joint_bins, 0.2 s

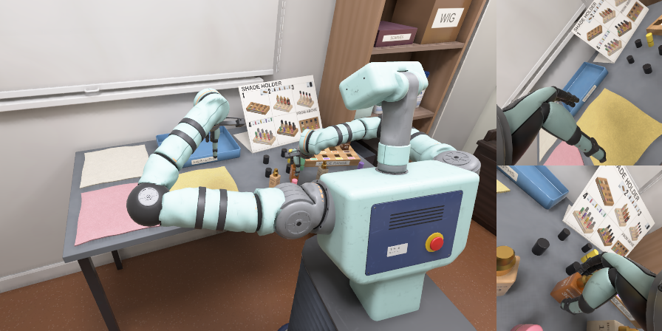R joints 103 29 -78 107 93 -121 149, 512 38 59, 0 0 -100, 99 -17 0, 48, tips 12 9 104, 17 69 105, 3 70 105. L joints 7 95 41 125 119 -100 71, 450 364 231, 0 0 -100, -100 0 0, 81, tips 13 10 103, 18 -89 104, 3 -89 105. Torso joints 119. Base. Camera -341 476 707, 79 -23 -56, -25 -97 4

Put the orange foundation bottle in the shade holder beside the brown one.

128 128 128 128 128 128 128 117 128 133 128 128 124 128 129 124 128 128 128 128 128 128 128 128 255 128 128 128 128 128 128 128 128 128 128 128 128 128
